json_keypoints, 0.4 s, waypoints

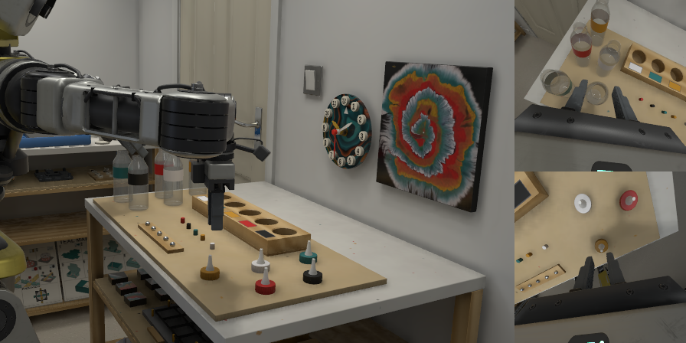R 321 -297 123, 0 0 -100, -44 -90 0, 24. L 428 193 169, 65 2 -76, 4 -100 0, 46. Base. Camera -306 -1143 448, 64 74 -21, 76 -65 3
{"right": {"points": [321.1, -297.6, 242.5, 330.8, -277.7, 122.5, 311.6, -317.3, 122.5]}, "left": {"points": [350.1, 190.5, 260.9, 428.9, 160.4, 169.5, 426.5, 225.9, 169.4]}, "base": [0.0, 0.0, 0.000]}

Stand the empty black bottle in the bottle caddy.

{"right": {"points": [321.9, -298.4, 242.5, 330.9, -277.6, 122.6, 311.6, -317.3, 122.4]}, "left": {"points": [350.1, 189.8, 246.2, 428.9, 159.7, 154.8, 426.5, 225.2, 154.6]}}
